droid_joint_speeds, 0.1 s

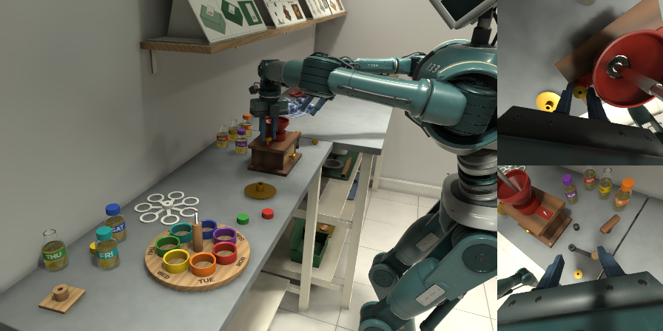R joints 59 74 -61 107 -86 53 -19, 507 -292 135, 46 46 -76, 71 -71 0, 63. L joints 98 5 -105 60 -76 81 6, 557 15 123, 1 0 -100, -73 -69 -1, 25. Torso joints 417. Base. Camera 167 1106 547, 35 -84 -42, -92 -39 1

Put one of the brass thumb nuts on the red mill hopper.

[0.00, 0.00, 0.00, 0.00, 0.00, 0.00, 0.00, 0.43, -0.03, 0.00, -0.02, 0.00, -0.01, -0.04, 0.17, 1.00, 0.000, 0.000, 0.000, 0.00]
